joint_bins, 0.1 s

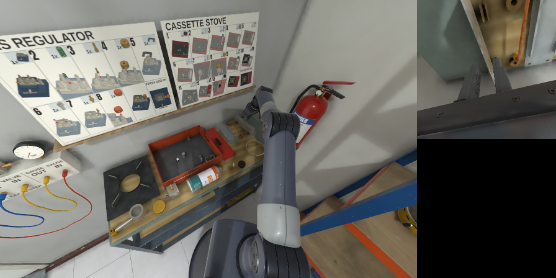R joints -3 70 27 13 70 -46, 767 89 900, 21 22 -95, -72 69 0, 22. Torso joints 473. Base. Camera 19 172 1497, 65 15 -75, 23 -97 0

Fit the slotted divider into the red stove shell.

128 130 127 128 127 128 52 128 128 128 128
